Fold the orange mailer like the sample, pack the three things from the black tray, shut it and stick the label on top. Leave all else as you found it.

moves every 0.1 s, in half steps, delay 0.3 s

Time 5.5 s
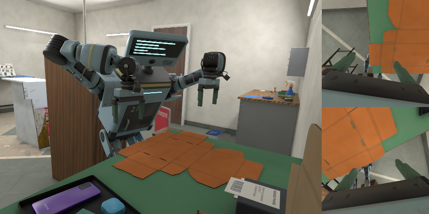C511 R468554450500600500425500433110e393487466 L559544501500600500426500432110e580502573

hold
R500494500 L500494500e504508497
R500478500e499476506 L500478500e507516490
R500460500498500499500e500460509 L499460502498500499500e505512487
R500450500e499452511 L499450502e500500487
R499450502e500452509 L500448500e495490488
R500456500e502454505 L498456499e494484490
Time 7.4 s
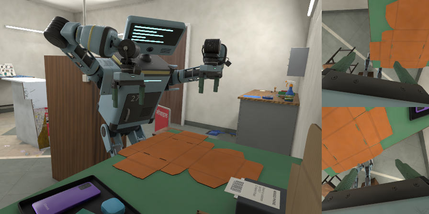C511 R468538450501600500425500433110e394469468 L559528501500600500426500432110e579501569

B499481508
B499477510
B500473512
B500470513
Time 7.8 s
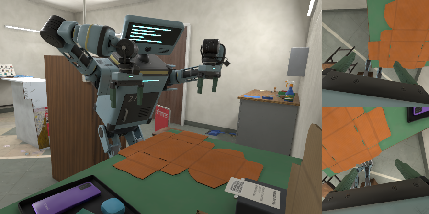C511 R466538446501600500427500432110e391469463 L555528499500600500428500431110e575501567

B499468514
B499467515
B500465515
B500463516
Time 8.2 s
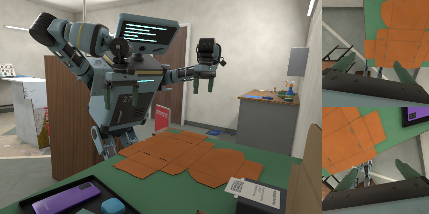C511 R461538438501600500430500429110e387469452 L549528494500600500431500428110e566501563

B500462516
B499462516
B499463516
B499464516
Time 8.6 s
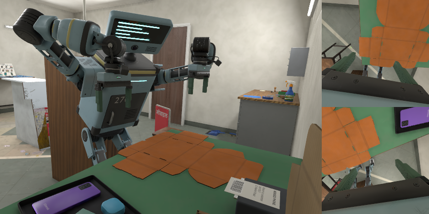C511 R457538428501600500433500426110e381469438 L541528488500600500434500425110e555501558

B500466515
B500468514
B500470514
B500473512
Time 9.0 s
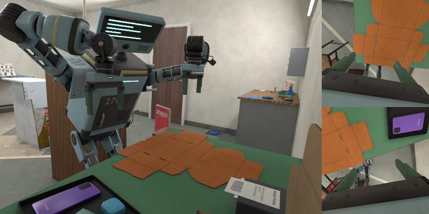C511 R452538417501600500437500423110e376469424 L534528482501600500438500422110e544501552

B499476510
B499479509
B500483508
B500488506
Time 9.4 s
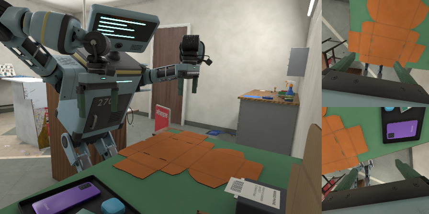C511 R449538409501600500440500420110e373469413 L529528476501600500441500419110e536501547

B500492504
hold
hold
hold
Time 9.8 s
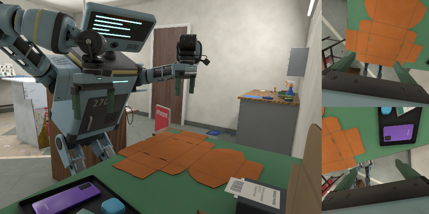C511 R448538405501600500441500419110e372469408 L526528474501600500442500418110e533501545

hold
hold
R482498465499496490460 L510512503500500500460e504498509
R464496433494494481460 L520526509500500500460e508494523
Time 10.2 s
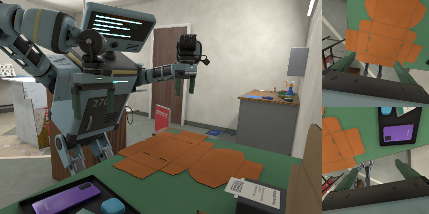C511 R448538405501600500441500419110e372469408 L526528474500600500442500418110e533501545

R449498418494492474460 L523530512500500500460
R446500419495490472460 L521528511
R449506425495490472460 L524530511
R453510431492492473460 L524526511500500500460
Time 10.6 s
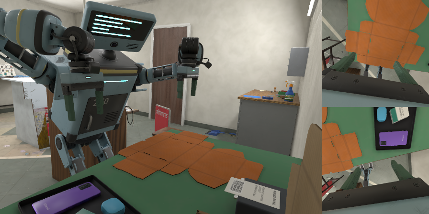C511 R440538392516599497446506416066e358478405 L530533476500600500442500418107e534501549

R461516445493492476460 L522526510500500500460
R472524460492490477470 L520526509500500500460
R481530467492490477500e499678502 L520524509500500500460e497466523
R494548481494492477500 L522526510500500500460
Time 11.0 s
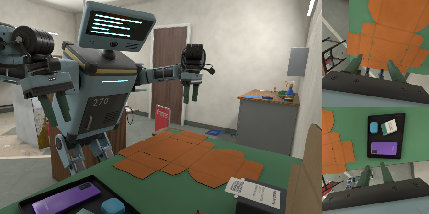C511 R430540378536593495454513412008e341508403 L535539478500600500442500418050e536505552

R509570500494492477500 L526526514500498500472
R534578521494494481500 L526534514
R554574538496496491500e513564518 L529536513
R565564548498500499500e522530501 L529536513
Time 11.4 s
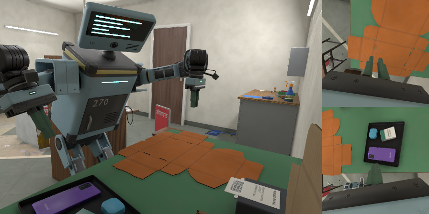C511 R431553376553585494463516409000e342543405 L540545481500600500443500418000e536502556

R572556552501502503500e531504485 L527536512
R573550551502502508500e551510477 L527534512
R570542547503502511500e571526477 L527532512
R575536547502504513500e590534480 L527532512
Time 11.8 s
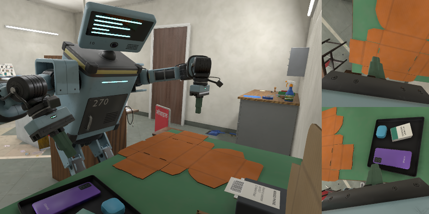C511 R444565385554584493463516408000e346551406 L546552483500600500443500418000e538506559

R581532548503506515500e612540485 L527534512
R586526546504506518500 L527534512
R588522543507506522500 L527534512
R591514538507508524500e641502499 L527532512
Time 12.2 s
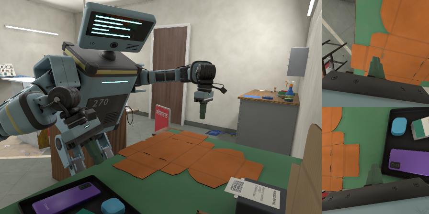C511 R460574395545589493459514410000e366558402 L551560486500600500443500418000e539510561

R594506532505510528500e634468495 L526532512
R593498525506510531500e631440493 L524530511
R592488515506510531500e627422500 L522528510
R586484505507510529500e619418512 L519528510
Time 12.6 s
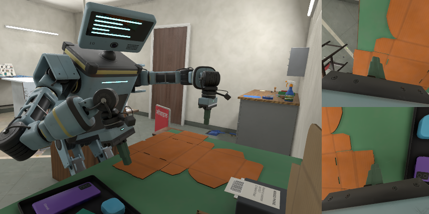C511 R481577404527596495451509413000e397559401 L557567489500600500443500418000e539514563

R575482495506508526500e605418520 L520522509
R556486494504506518500e577436521 L516520509
R527492496502504508500e536468513 L507510504
hold
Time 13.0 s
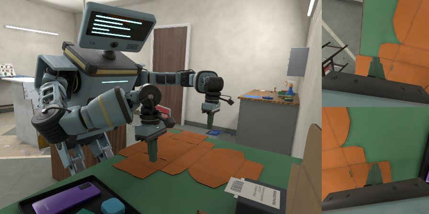C511 R499574406504600499444502417000e423541404 L562573491500600501443500418000e540516564

hold
R499500497
R501516498 L499516497
R502550501 L497548496
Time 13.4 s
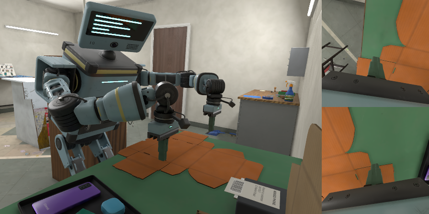C511 R503573405500600500443500418000e428537405 L563574491500600500443500418000e540517564

R501570503 L496566495
R503558504 L497556496
R503538504 L497538496
R501522503 L498522499
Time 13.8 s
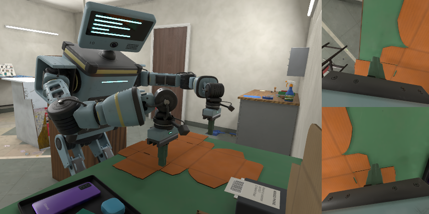C511 R503582405500600501443500418000e427541406 L562583491500600501443500418000e539521563

R501512503 L498512499
hold
hold
R503502506 L497504494
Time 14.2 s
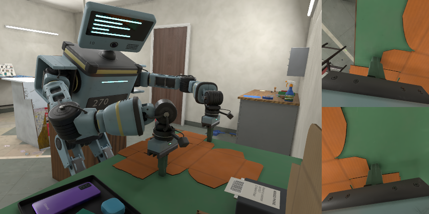C511 R503587406500600500443500418000e427544407 L562588490500600500443501418000e539524563

R506500510 L494500490
R509500512 L491500486
R509500509 L491500488
hold
hold
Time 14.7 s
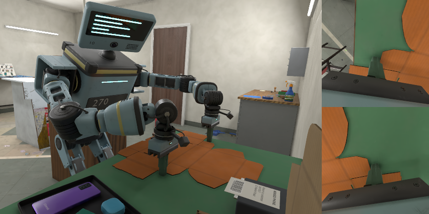C511 R504587407500600500443500418000e428544408 L561588489500600501443501418000e539524561

R503492504 L496492495
R501484503 L496484495
R503476504 L497474494
R504472505 L495472493
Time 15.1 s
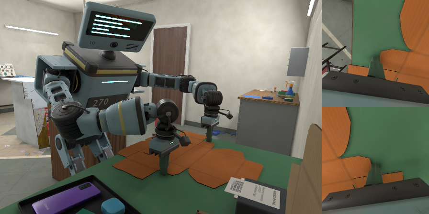C511 R504587407500600500443500418000e428544408 L561588489501600501443501418000e539524561

R507468508 L491468491
R509468512 L491468488
R510468515 L488468484
R510474515 L490474485
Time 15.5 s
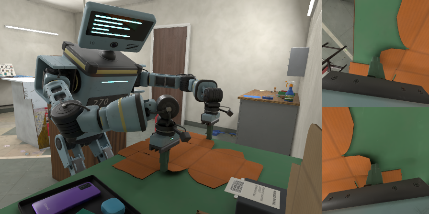C511 R505582408500600500443500418000e429541407 L561583488500600501443501418000e539521561

R497498496 L503498504
R486526479 L515526522
R487546482 L515546519
R496548495e488516496 L504548505
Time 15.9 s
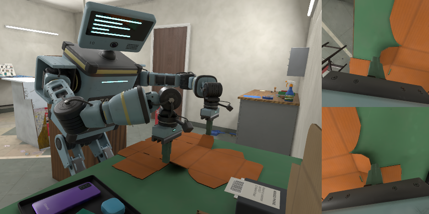C511 R506577409500600500443500418000e431540408 L559578487500600501443501418000e539519560

R503530504 L496530495
R505500507 L492502489
R510474515 L490474485
R514460521 L485460481
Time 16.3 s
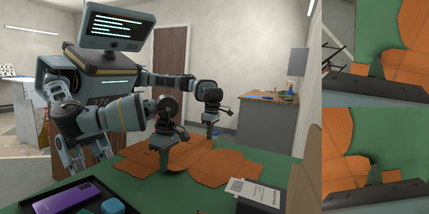C511 R504586407500600500443500418000e428543407 L561586489500600501443500418000e539524562

R521454529 L479454471e496472478
R528456538 L472456462496500503500
R535468548511500492500 L463466451486500509500
R540480556522500485500 L460480444478502515500
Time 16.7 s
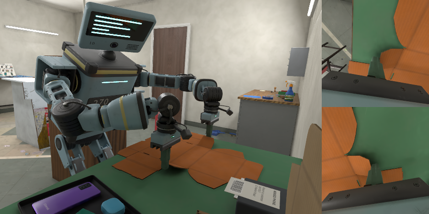C511 R506579410500600500442500418000e431540408 L559580486501600501443501418000e539520559

R539488558528500481500 L462486443474502518500
R537492554527500480500 L461492445473500520500
R536510551526500482500 L462508448473500520500
R536526551526500482500 L466526450474500518500
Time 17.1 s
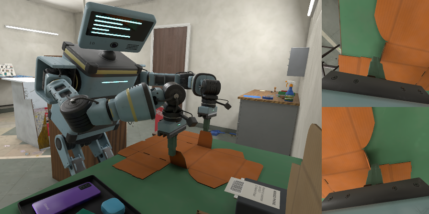C511 R514573420507599511443513419000e435540412 L552574475493599490443487419000e538520556

R529540543518500487500 L473538458483500511500
R521542532 L479544468493500505500
R514538521 L484540480496500503500
R508530511 L491530491
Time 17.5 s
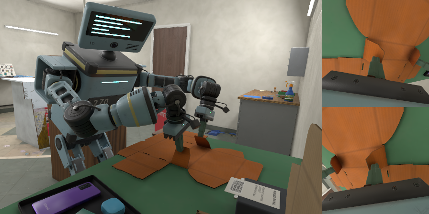C511 R521576431520594529446535423000e436547415 L544577464480594472446465423000e537527554

R503516504501500498500 L497516496
hold
hold
R498496499499500502500 L501496503501500498500
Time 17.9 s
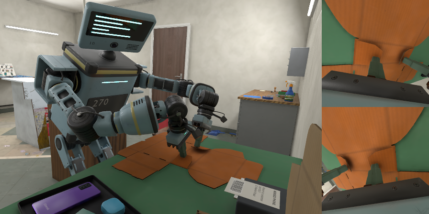C511 R524584435521593530447537424000e437550417 L541584460478593469447462424000e536531552

R492474489494500506500 L508474511507500495500
R484450475486500509500e506458485 L517450523514500491500
R473444458479500514500 L528442540521500486500
R461452445473500520500 L538452557527500480500
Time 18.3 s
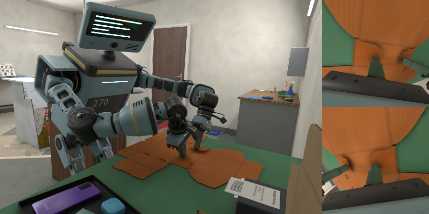C511 R524583435521593530447537424000e437549417 L541584461479593470447464424000e536529552

R458466439470500522500 L544468562530500478500
R462480443471500521500e497460485 L540480556528500481500
R476490464482500513500e495472488 L525490534517500489500
R491496488 L509496512506500497500
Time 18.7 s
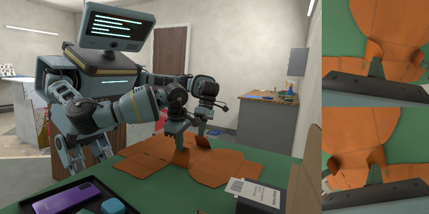C511 R516571424508599511443513419000e437538413 L549572472493599489443487419000e537519553

hold
hold
hold
hold
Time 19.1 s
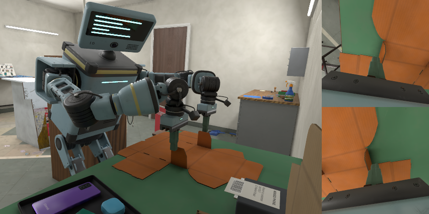C511 R513570419502600503443503418000e437535411 L553571477498600497443496418000e537517553

R469504486e467494473 L502504535501500498500e509494534
R435508469e435498452 L505508571e518494571
R416510462499500502500e418496445 L505510591
R410516465e414496449 L503516595503500499500
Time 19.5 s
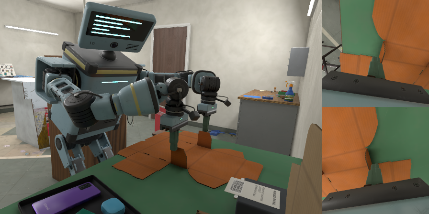C511 R512570419502600503443504418000e434534409 L553571477498600497443496418000e538516556

R412524466499500502500e410504456 L503526595
R412536469499500502500 L501536591
R418540472499500502500 L498540588503500499500
R423540474499500502500 L498540583
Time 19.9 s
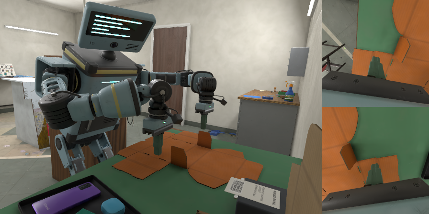C511 R491574410502600502443502418000e415534398 L554575500500600498443498418000e541517576

R431538476499500502500 L498538572
R444532481499500502500 L498532558
R470526493 L496528529502500501500
R495524504 L495522504
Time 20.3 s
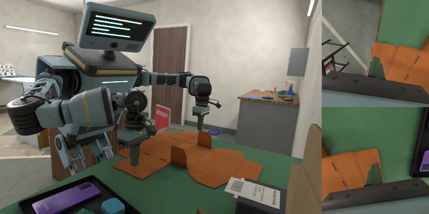C511 R476582405501600501443501418000e398538394 L553582516500600499443499418000e539521593

R509516509 L494514490
R509504512 L493504487
L494500490
R504502505500500500500
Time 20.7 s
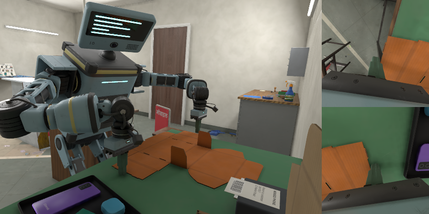C511 R471587404500600500443500418000e395540394 L552588521500600500443500418000e538523595

hold
hold
R503494504 L497492496
R502484501 L497482496
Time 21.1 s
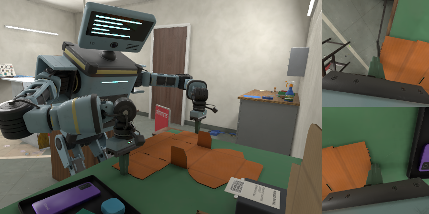C511 R472587405500600500443499418000e396540394 L552588520500600500443500418000e538523594

R503476504 L497474494
R503472506 L495472493
R507470508 L494470490
R509468512 L491468488
